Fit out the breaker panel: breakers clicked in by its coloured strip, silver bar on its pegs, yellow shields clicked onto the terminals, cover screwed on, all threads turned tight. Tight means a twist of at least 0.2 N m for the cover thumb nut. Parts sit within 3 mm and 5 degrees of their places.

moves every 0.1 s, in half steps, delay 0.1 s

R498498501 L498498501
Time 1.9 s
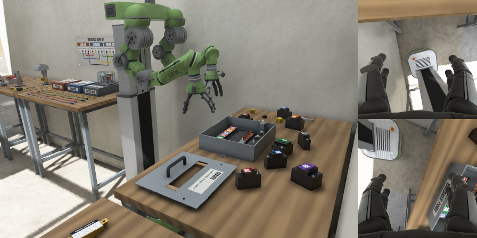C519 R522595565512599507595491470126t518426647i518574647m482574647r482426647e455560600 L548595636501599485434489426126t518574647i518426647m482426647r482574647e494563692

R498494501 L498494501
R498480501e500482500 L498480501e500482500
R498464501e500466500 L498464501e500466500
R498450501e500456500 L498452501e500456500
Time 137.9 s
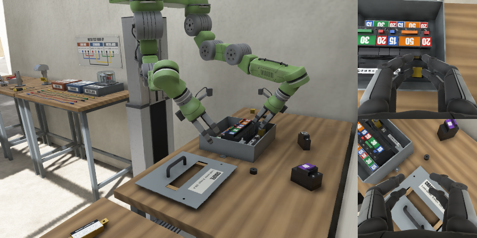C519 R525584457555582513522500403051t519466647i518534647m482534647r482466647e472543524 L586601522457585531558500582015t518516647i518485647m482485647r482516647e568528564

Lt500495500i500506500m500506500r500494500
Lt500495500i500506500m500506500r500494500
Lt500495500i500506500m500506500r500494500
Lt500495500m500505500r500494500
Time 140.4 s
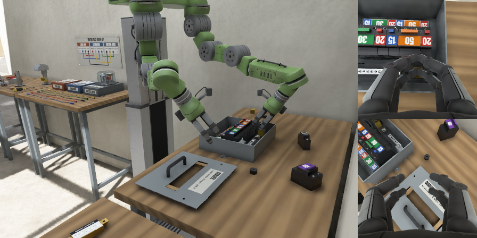C519 R525584457555582513522500403051t519466647i518534647m482534647r482466647e472542524 L586602522457585530558500582000t518508646i518495647m482494645r482507645e568530564

hold
L494494506
hold
Lt500501500i500500499m500500499r500500499
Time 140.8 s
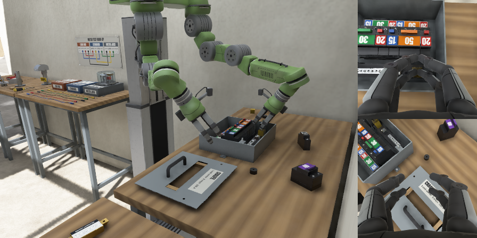C519 R524584457555582513522500403051t519466647i518534647m482534647r482466647e472542524 L586601523457585531558500582000t518508646i518495646m482494646r482507646e568529564

Lt500509501i500490501m500490501r500509501
Lt500516501i500481501m500481501r500518501
Lt500515501i500481501m500481501r500518501
Lt500509500m500488500r500511500
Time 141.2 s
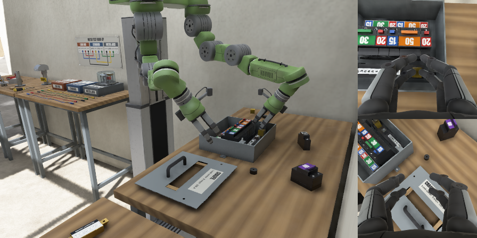C519 R525584457555582513522500403051t519466647i518534647m482534647r482466647e472542524 L586601522457585531558500582013t518516646i518488647m482486646r482514646e568529564

Lt500503500
Li500498500m500499500
Lt500499500m500501500
L501500502497500495500i500501500r500499501
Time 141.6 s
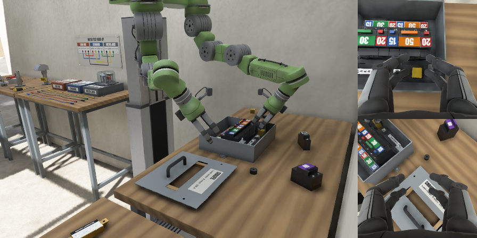C519 R524584458555582513522500403051t519466647i518534647m482534647r482466647e472542524 L586601523457585531558500582034t518525647i518475647m482475646r482525646e568529564

L503502501490500487500r500499500
L501506502487500482500r500499500
L500510504486500480500t500499500m500501500r500499500
L500516504490500487500r500499500
